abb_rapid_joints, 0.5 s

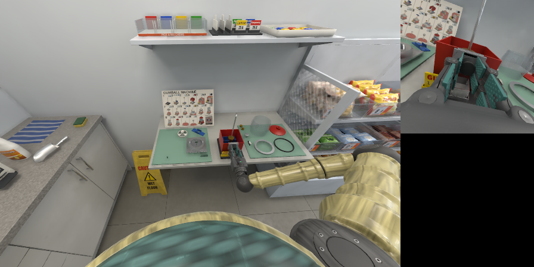R joints 65 70 62 131 -45 86 119, 607 -362 91, 98 -19 -2, -19 -98 0, 26. Torso joints 768. Base. Head -14 44. Camera 127 -20 761, 70 -17 -69, -24 -97 0
MoveAbsJ [65.4,70.4,62.4,130.5,-45.1,85.6,119.5], vmax, fine, tool0;
g_MoveTo 26.5;
Set_torso [768.4];
Set_base [0.0,0.0,0.0];
Set_head [-13.9,44.0];

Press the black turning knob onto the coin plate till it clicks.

MoveAbsJ [65.2,70.5,62.1,131.1,-45.5,86.3,119.3], vmax, fine, tool0;
g_MoveTo 15.6;
Set_base [0.2,0.0,0.0];
